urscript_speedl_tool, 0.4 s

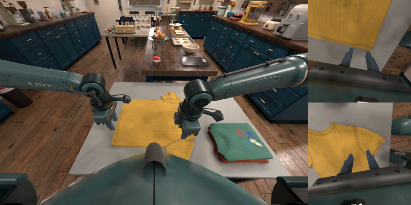R 118 391 211, 1 100 1, 1 1 -100, 39. L -183 397 254, 0 100 0, -1 0 -100, 38. Base. Head 0 46. Camera 1300, 0 72 69, 100 0 0

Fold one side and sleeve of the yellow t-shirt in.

speedl(in_tool([-0.024, 0.169, 0.060, 0.02, 0.00, 0.00]), a=5) # right
rq_move(175) # right
speedl(in_tool([-0.021, 0.108, 0.050, -0.01, 0.01, 0.00]), a=5) # left
rq_move(180) # left
set_base([0.000, 0.000, 0.000])
set_head([0.00, 0.00])
